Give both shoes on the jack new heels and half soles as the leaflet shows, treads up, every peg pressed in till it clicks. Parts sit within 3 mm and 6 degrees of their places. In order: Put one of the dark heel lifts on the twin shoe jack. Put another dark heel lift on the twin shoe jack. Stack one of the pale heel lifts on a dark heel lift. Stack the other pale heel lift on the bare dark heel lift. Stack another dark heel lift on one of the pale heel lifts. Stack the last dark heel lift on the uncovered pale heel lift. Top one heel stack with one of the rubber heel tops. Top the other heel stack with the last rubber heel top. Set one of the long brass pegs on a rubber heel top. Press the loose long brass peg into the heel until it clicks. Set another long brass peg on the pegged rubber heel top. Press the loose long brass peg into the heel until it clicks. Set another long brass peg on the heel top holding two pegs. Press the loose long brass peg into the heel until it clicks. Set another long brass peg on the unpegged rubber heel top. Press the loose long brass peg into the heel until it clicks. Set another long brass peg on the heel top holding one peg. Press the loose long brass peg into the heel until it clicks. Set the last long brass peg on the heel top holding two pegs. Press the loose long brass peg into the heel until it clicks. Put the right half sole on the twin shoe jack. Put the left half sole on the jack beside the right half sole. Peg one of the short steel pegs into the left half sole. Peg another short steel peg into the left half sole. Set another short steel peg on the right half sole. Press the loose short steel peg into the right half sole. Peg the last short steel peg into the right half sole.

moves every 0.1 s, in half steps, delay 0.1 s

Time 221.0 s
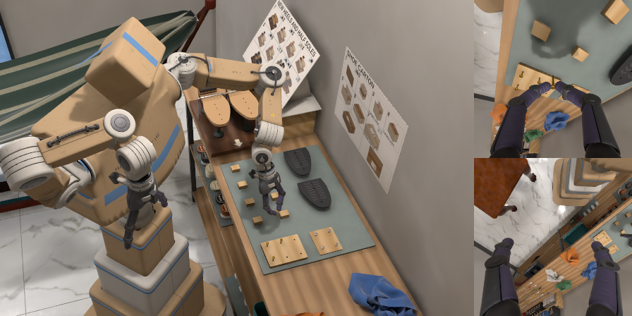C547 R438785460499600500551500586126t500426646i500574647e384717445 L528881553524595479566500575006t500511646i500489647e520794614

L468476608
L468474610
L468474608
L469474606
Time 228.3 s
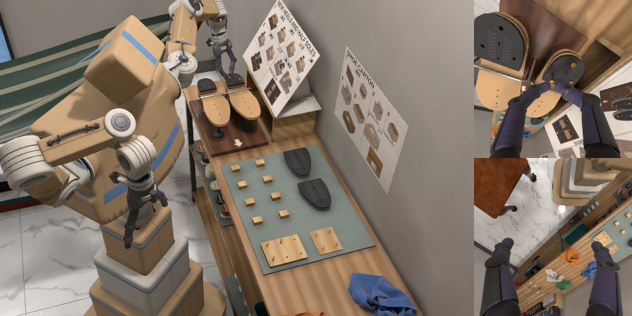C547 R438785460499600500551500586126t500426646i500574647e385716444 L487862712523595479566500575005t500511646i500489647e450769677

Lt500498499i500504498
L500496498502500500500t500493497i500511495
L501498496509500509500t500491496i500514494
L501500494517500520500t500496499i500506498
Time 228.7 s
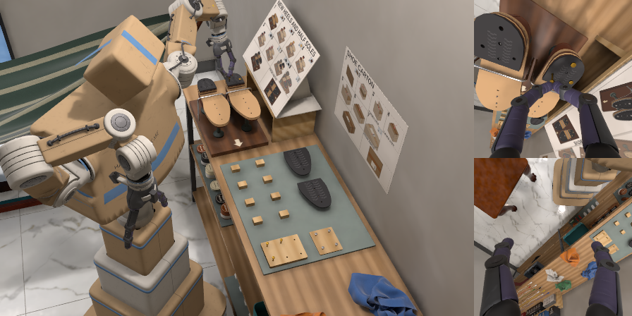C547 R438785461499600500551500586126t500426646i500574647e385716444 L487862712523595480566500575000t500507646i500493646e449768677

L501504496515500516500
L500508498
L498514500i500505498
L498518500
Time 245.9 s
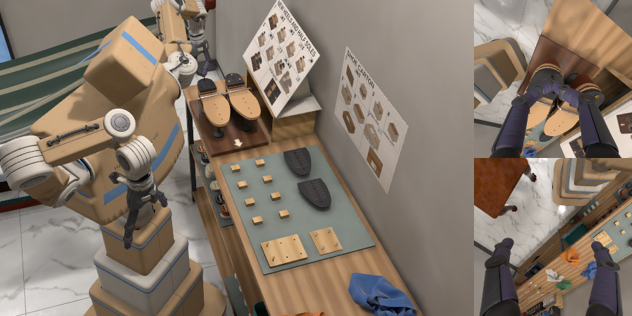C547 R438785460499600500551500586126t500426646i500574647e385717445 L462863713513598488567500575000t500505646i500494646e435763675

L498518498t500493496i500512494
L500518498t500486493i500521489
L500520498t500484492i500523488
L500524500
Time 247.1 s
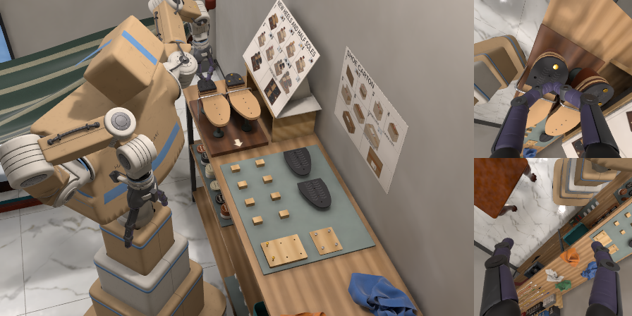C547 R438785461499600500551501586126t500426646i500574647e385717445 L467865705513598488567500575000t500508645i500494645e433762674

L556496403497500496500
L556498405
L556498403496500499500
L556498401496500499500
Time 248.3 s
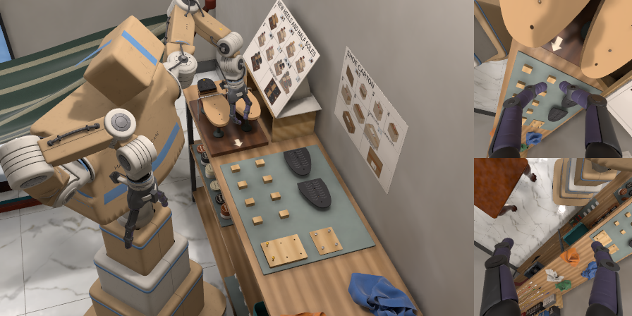C547 R439785460499600500551500586126t500426646i500574647e385717445 L501865644516598485566500575020t500519646i500482646e447767677

L526514393
L521518396498500498500
L517518396
L514520395498500498500
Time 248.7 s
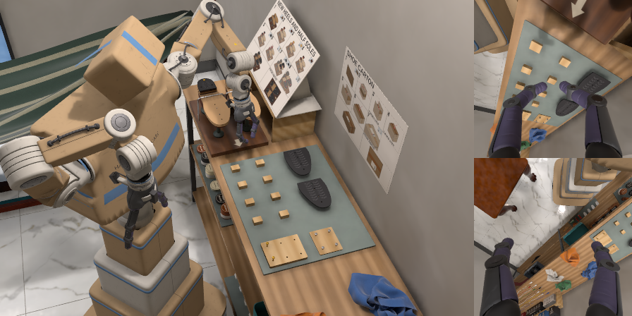C547 R439785460499600500551500586126t500426646i500574647e385717445 L507869622518597484567500575020t500519646i500482646e469773675

L515520397
L512520395498500498500
L512518395
L514520395498500498500
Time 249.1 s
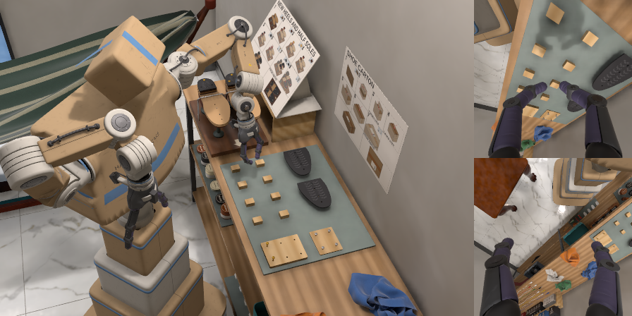C547 R439785460499600500551500586126t500426646i500574647e385717445 L511874600519597483567500575020t500519646i500482646e493782663

L515520397e585532396
L515520397500500498500
L517518396499500496500
L513520397
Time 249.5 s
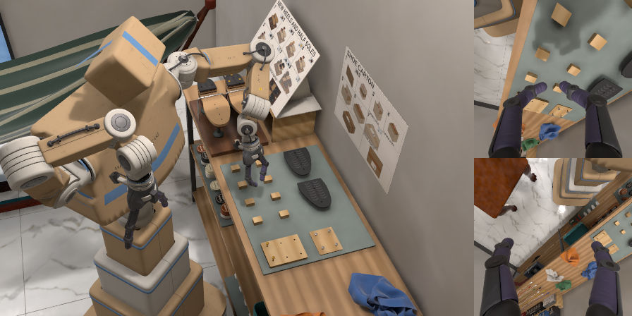C547 R439785460499600500551500586126t500426646i500574647e384717445 L515879578520596483567500575020t500519646i500482646e512789641

L514520395498500498500
L514518395497500496500
L514518395
L515520397
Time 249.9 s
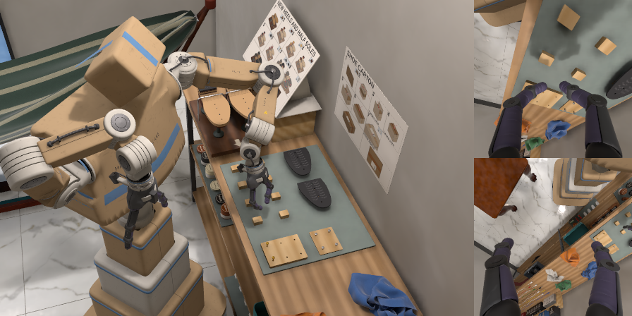C547 R438785460499600500551500586126t500426646i500574647e384717445 L518884555521596482566500575020t500519646i500482646e519795618

L517520396498500498500
L517520396
L515520397495500497500e486512405
L515520397
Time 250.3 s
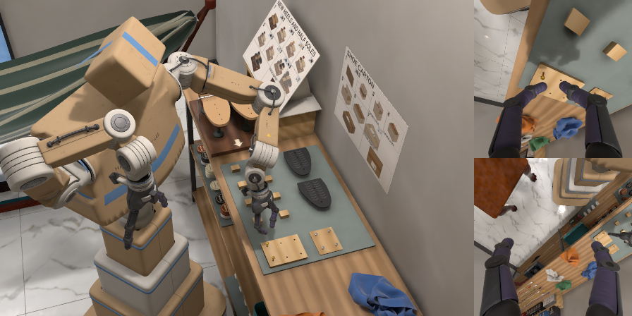C547 R438785460499600500551500586126t500426646i500574647e384717445 L522889533521596481566500575020t500519646i500482646e519800598

L516516405497502496500
L512512431
L507504465
L502500490
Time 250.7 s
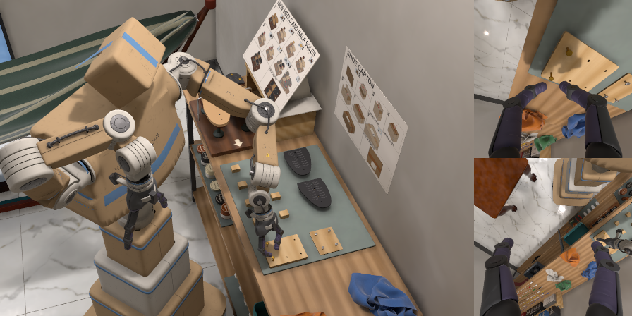C547 R438785460499600500551500586126t500426646i500574647e384717445 L525892516523595480567500574020t500519646i500482646e514802580

hold
hold
hold
hold
hold
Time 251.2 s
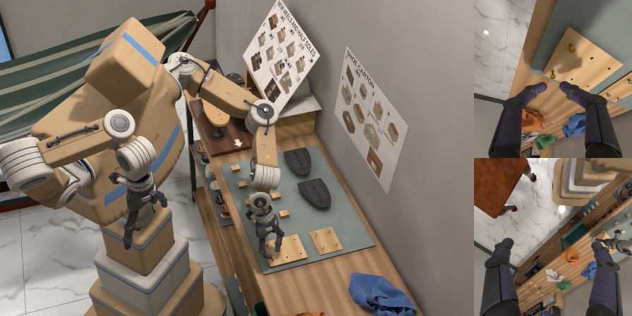C547 R438785460499600500551500586126t500426646i500574647e384717445 L525893515523595480567500574020t500519646i500482646e513802578

L499498504
hold
L499498504
hold
hold
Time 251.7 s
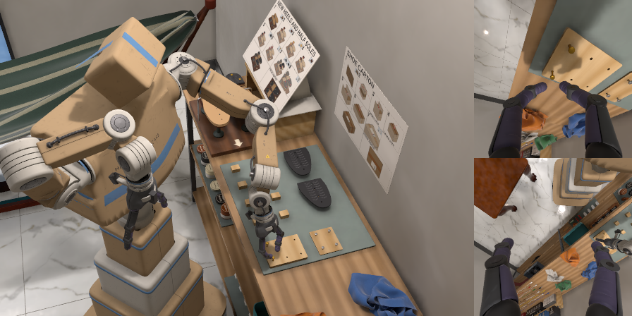C547 R438785460499600500551500586126t500426646i500574647e384717445 L525893515523595480567500574020t500519646i500482646e513802579

hold
L498510502
L498522500500498500500
L498526500
L498522502
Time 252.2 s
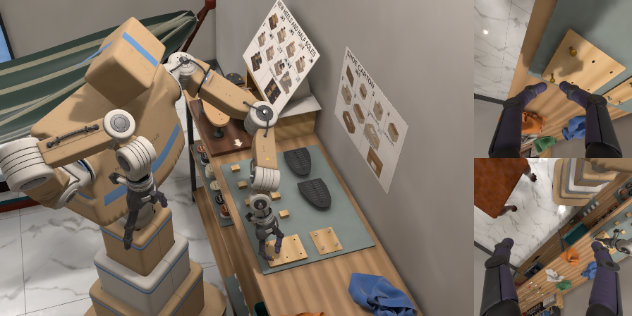C547 R438785460499600500551500586126t500426646i500574647e384717445 L525896515523595480566500575020t500519646i500482646e512804578

L500512502498500498500
hold
hold
hold
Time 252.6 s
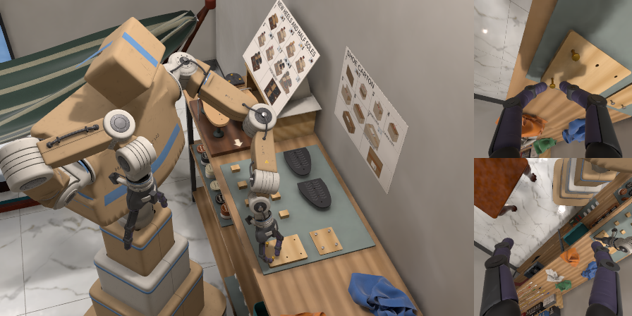C547 R438785460499600500551500586126t500426646i500574647e384717445 L525899515524595479566500575020t500519646i500482646e511806578

Lt500495500i500504500
L497496505
Lt500495500i500504500
Lt500495500i500504500
Lt500496500i500504500
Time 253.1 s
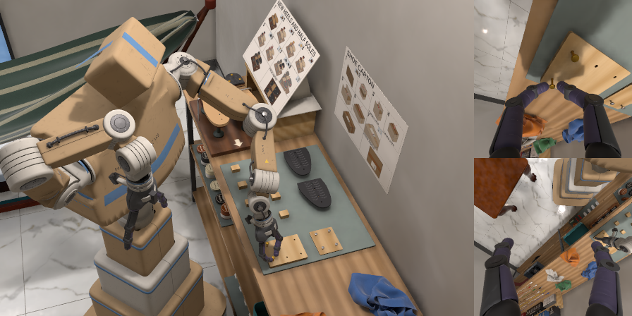C547 R438785460499600500551500586126t500426646i500574647e384717445 L525899515524595479566500575011t500514646i500486646e512806579

Lt500495500i500504500
Lt500499499i500503499
Lt500498499i500505498
Lt500496498i500507497
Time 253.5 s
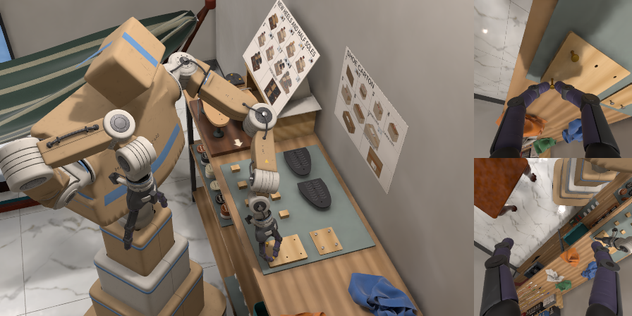C547 R438785460499600500551500586126t500426646i500574647e384717445 L525899515524595479566500575007t500511646i500487647e512806578

Li500506498
hold
L498494500
L498478502
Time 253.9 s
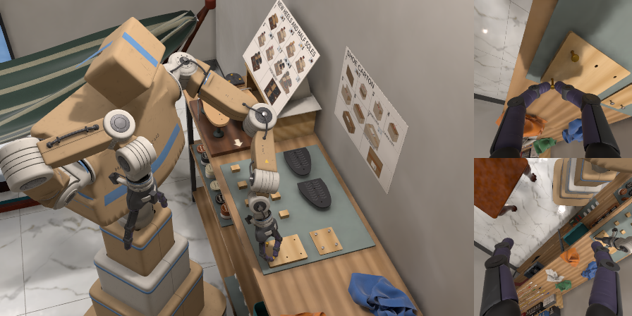C547 R438785460499600500551500586126t500426646i500574647e384717445 L525899515524595479566500575006t500510646i500488647e512806578

L499454504
L496444525
L489450560
L483458590i500507498
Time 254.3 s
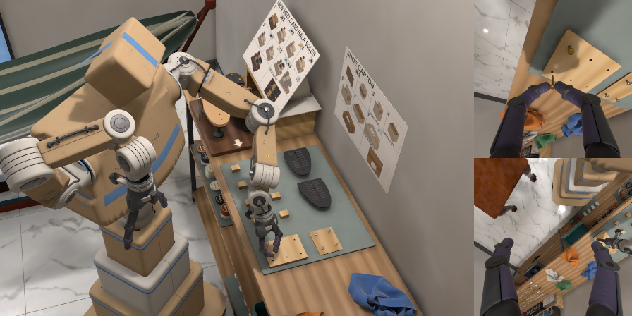C547 R438785460499600500551500586126t500426646i500574647e384717445 L525891517524595479566500575006t500510646i500488647e514802581

L482468606
L480472610e518478592
L481474612502500502500
L480474610
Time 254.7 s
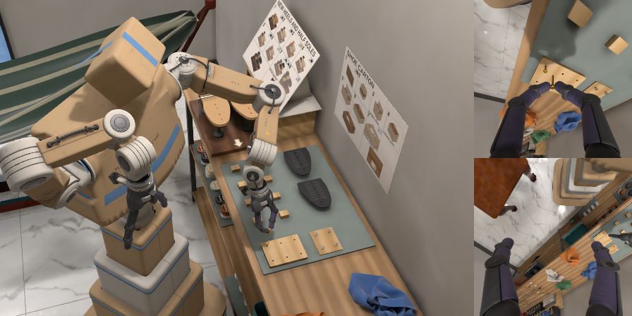C547 R438785460499600500551500586126t500426646i500574647e384717445 L521884537524595478566500575005t500511646i500489647e519798600

L479474612
L479474612
L478474610
L478474610
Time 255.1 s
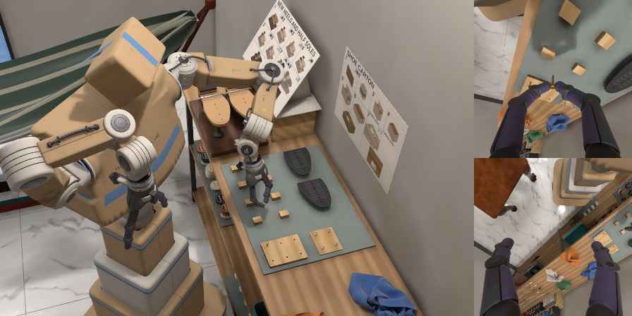C547 R438785460499600500551500586126t500426646i500574647e384717445 L518879560524595479566500575005t500511646i500489647e518794622

L478474609
L480474608
L480472610
L480472606
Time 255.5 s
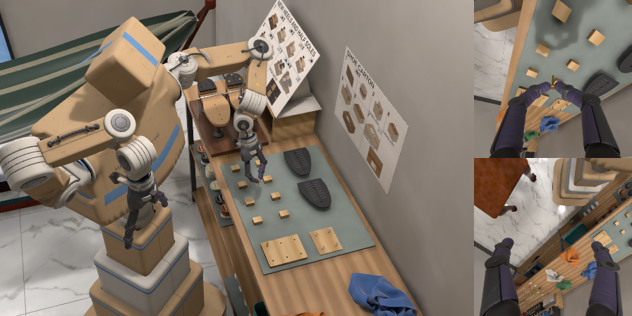C547 R438785460499600500551500586126t500426646i500574647e384717445 L514874583524595479566500575005t500511646i500489647e508788648

L478472607
L480474606
L482474606e367452569
L480472606e364460551
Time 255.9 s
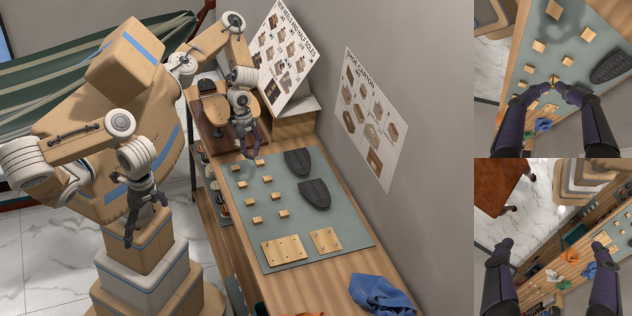C547 R438785461499600500551500586126t500426646i500574647e384717445 L510868606523595479566500575005t500511646i500489647e484778669

L480472608e366462534
L478474607e375466519
L476476607e386470507
L469480606
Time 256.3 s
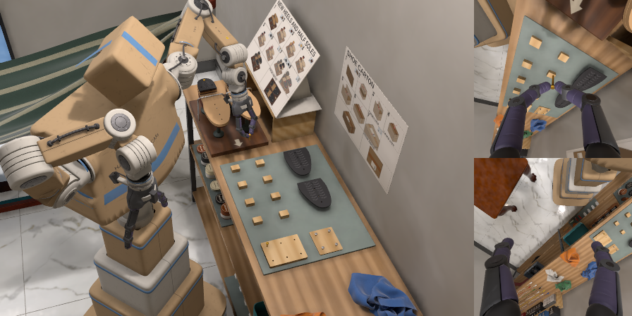C547 R438785460499600500551500586126t500426646i500574647e385717445 L506863629523595479566500575005t500511646i500489647e455770677

L463484605
L459488605
L455492602
L449494603502500500500e447486486
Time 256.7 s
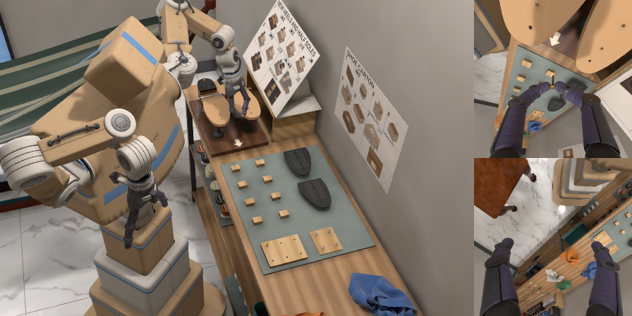C547 R438785460499600500551500586126t500426646i500574647e385717445 L499860651523595479566501575005t500510646i500489647e437764676

L446496599e460494488
L446498597
L446498597
L446498597
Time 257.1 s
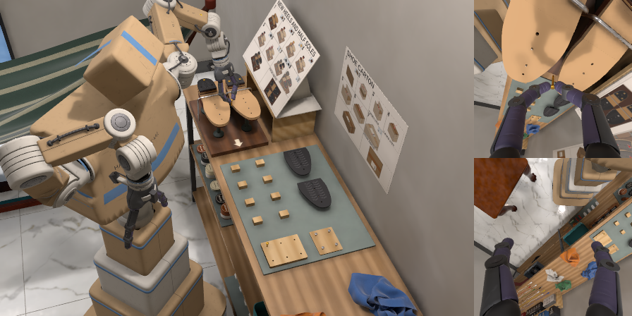C547 R438785460499600500551500586126t500426646i500574647e385717445 L488860673523595479566500575005t500510646i500489647e428762673

L446496599
L448496597
L448498597
L457500579
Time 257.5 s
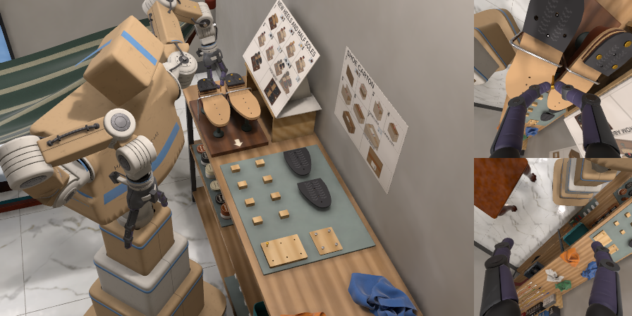C547 R438785461499600500551500586126t500426646i500574647e385717445 L477860694523595479566501575005t500510646i500489647e429761673

L473500551
L487500522
hold
L498498500502500502500
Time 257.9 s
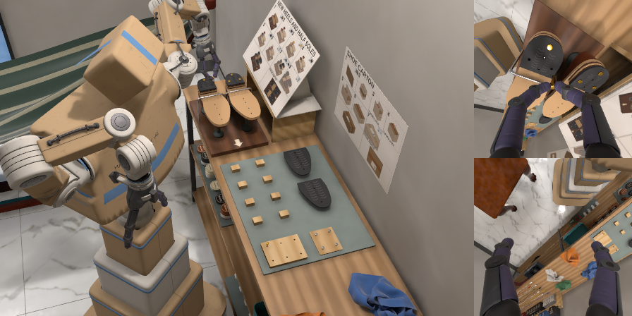C547 R438785461499600500551500586126t500426646i500574647e385717445 L471860706523595479566501575005t500510646i500489647e433762675

hold
hold
hold
hold
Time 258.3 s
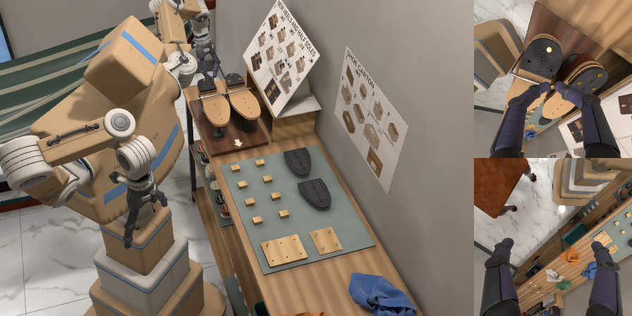C547 R438785461499600500551500586126t500426646i500574647e385717445 L471860706523595480566500575005t500510646i500489647e434762675

L499498494
hold
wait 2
L496498499
L494502499
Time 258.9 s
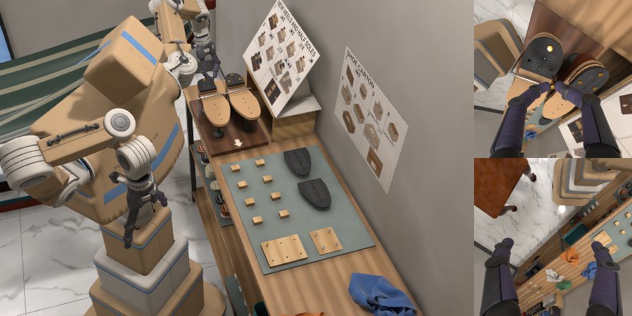C547 R438785461499600500551500586126t500426646i500574647e385717445 L471861706523595480566500575005t500510646i500489647e433762675

L492504499
L492504501
L494504501
L496506499
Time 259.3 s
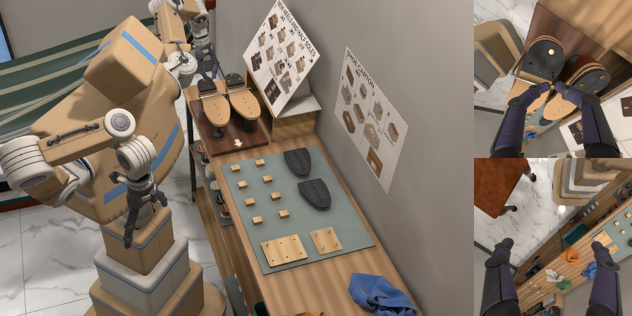C547 R438785461499600500551500586126t500426646i500574647e385717445 L470862706523595480566500575005t500510646i500489647e433763675

L498506498
L498504498
L500504500
L500504500
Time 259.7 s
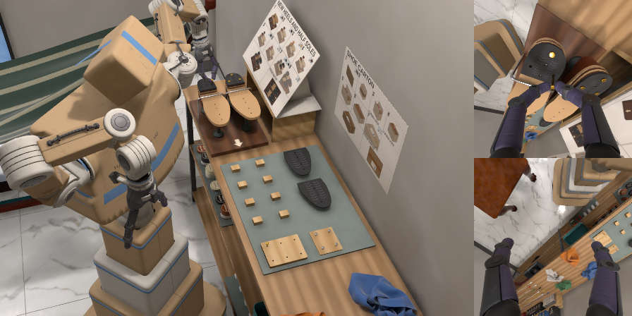C547 R438785461499600500551500586126t500426646i500574647e385717445 L469863706523595479566500575005t500511646i500489647e433764675

L500504500
L498504498
L498502498
hold
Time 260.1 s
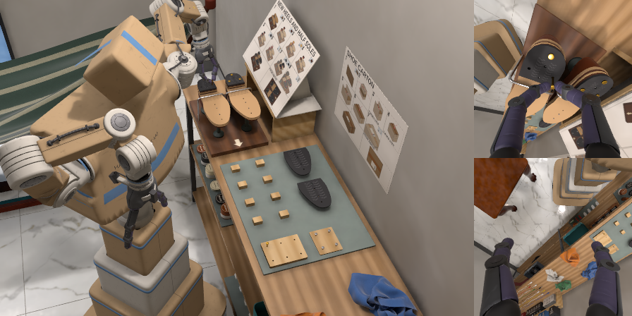C547 R438785461499600500551500586126t500426646i500574647e385717445 L470865706523595479566500575005t500510646i500489647e434766675

hold
Lt500497499i500505497
Lt500499500i500502499
Lt500501500i500499500
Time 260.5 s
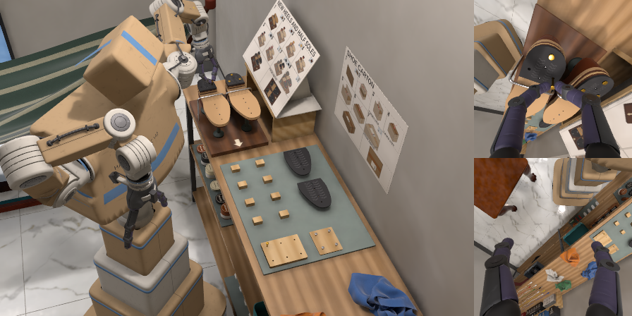C547 R438785460499600500551500586126t500426646i500574647e385717445 L469865706523595480566500575005t500511646i500489647e434766675

Lt500503500i500497501
Lt500504499i500496500
Lt500504500i500496500
Li500498500
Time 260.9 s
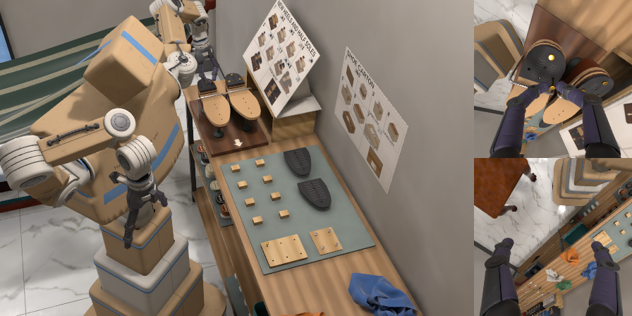C547 R438785461499600500551500586126t500426646i500574647e385717445 L470865706523595480566500575011t500513646i500486647e434766675

Li500499500
hold
L500484498
L502474500
